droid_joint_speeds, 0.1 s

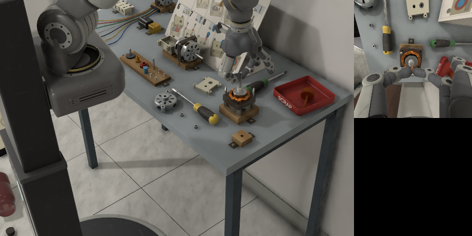R joints 41 44 43 118 -63 41 18, 543 -34 134, 6 1 -100, 98 17 6, 2, tips 0 -15 157, 30 97 176, 0 10 160, -30 97 176. Torso joints 858. Camera -217 -1133 1046, 34 70 -62, 88 -47 -4

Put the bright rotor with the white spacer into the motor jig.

[-0.01, 0.01, -0.03, 0.04, -0.03, -0.06, 0.05, 1.00, 0.000, 0.000, 0.000, 0.000, 0.000, 0.000, 0.000, 0.000, 0.000, 0.000, 0.000, 0.000, 0.000]
